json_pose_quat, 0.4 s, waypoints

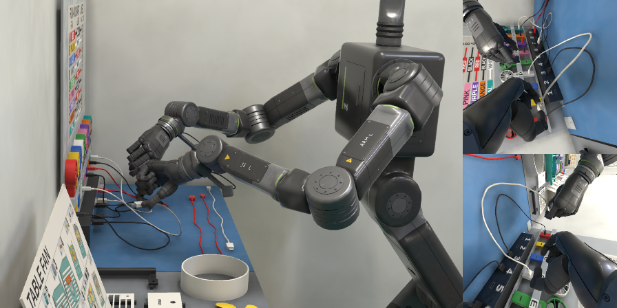R 618 -69 145, 77 2 -64, -3 100 0, 14, tips 17 27 106, 17 67 108, 7 43 74, -9 40 66, -21 39 60. L 592 114 119, 72 26 -64, -34 94 0, 6, tips 17 -32 107, 18 -60 107, 6 -46 63, -10 -43 55, -22 -42 50. Base. Camera 610 1598 601, -15 -96 -23, -99 14 6
{"right": {"position": [0.618, -0.069, 0.145], "rotation": [0.425, -0.014, 0.905, 0.005], "gripper": 0.014, "thumb": [0.017, 0.027, 0.106], "index": [0.017, 0.067, 0.108], "middle": [0.007, 0.043, 0.074], "ring": [-0.009, 0.040, 0.066], "little": [-0.021, 0.039, 0.060]}, "left": {"position": [0.592, 0.114, 0.119], "rotation": [0.417, -0.156, 0.893, 0.070], "gripper": 0.006, "thumb": [0.017, -0.032, 0.107], "index": [0.018, -0.060, 0.107], "middle": [0.006, -0.046, 0.063], "ring": [-0.010, -0.043, 0.055], "little": [-0.022, -0.042, 0.050]}, "base": [0.000, 0.000, 0.000]}

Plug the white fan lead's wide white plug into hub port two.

{"right": {"index": [0.017, 0.068, 0.108], "middle": [0.007, 0.043, 0.075], "ring": [-0.010, 0.040, 0.066]}, "left": {"position": [0.592, 0.112, 0.120], "gripper": 0.000, "thumb": [0.017, -0.039, 0.103], "index": [0.021, -0.048, 0.100], "ring": [-0.011, -0.043, 0.055]}}
